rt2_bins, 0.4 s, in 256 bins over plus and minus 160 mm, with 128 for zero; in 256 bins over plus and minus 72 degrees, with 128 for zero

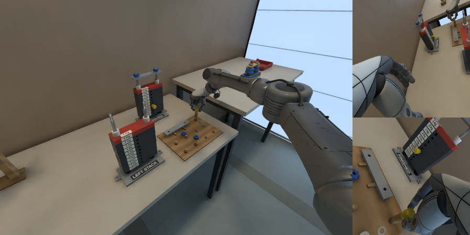R 848 -274 91, 11 -7 -99, 50 87 -1, 8, tips 16 33 135, 17 68 136, 7 47 80, -11 43 71. L 535 418 372, -1 0 -100, -91 42 0, 62, tips 12 -12 134, 26 -90 135, 7 -90 135, -11 -43 71. Base. Head -11 36. Camera 141 -15 572, 79 -15 -59, -19 -98 0

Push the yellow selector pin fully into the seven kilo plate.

0 128 128 132 128 128 128 255 130 146 122 131 113 121 128 128 124 128 128 124 128 128 128 128 128 128 104 128 128 128 128 128 128 128 128 128 128 128 128 128 128 128 128 128
